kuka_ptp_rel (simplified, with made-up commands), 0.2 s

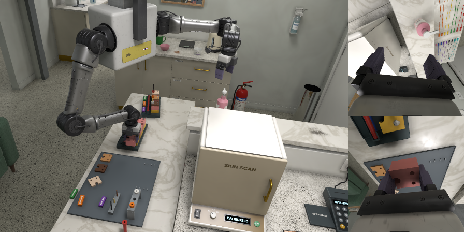R joints 5 34 -79 116 11 -84 140, 141 -104 135, 0 0 -100, 87 49 0, 54. L joints 87 47 -81 112 91 -97 65, 485 209 560, 0 0 -100, 0 100 0, 94. Torso joints 663. Base. Camera 1034 -961 1134, -48 68 -56, 78 62 7

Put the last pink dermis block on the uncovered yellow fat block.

R: PTP_REL {A1 -1.98, A2 -4.57, A3 -2.22, A4 0.52, A5 -3.78, A6 -4.39, A7 2.53}
R: GRIP(44.8)
L: PTP_REL {A1 0.12, A2 -0.01, A3 0.06, A4 -0.01, A5 0.14, A6 -0.11, A7 0.02}
SET_torso({t1 -1.3})
